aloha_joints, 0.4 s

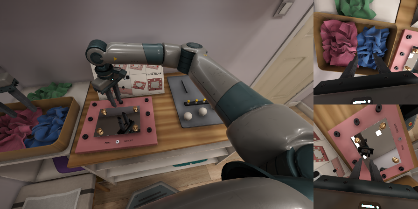R joints 86 11 -83 92 -94 96 39, 588 37 105, 0 0 -100, -66 75 0, 29. L joints 83 57 -70 96 87 -104 44, 611 412 156, 0 0 -100, 12 -99 0, 60. Torso joints 645. Base. Head -19 49. Camera 130 -23 567, 62 -21 -76, -33 -95 0
[1.445, 1.001, -1.230, 1.673, 1.521, -1.809, 0.772, 0.47, 1.493, 0.196, -1.448, 1.612, -1.648, 1.674, 0.680, 0.22, 0.645, 0.000, 0.000, 0.000, -0.331, 0.856]

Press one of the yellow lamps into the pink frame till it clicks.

[1.445, 1.001, -1.230, 1.672, 1.521, -1.809, 0.771, 0.47, 1.493, 0.340, -1.450, 1.750, -1.633, 1.677, 0.329, 0.22, 0.645, 0.000, 0.000, 0.000, -0.331, 0.856]
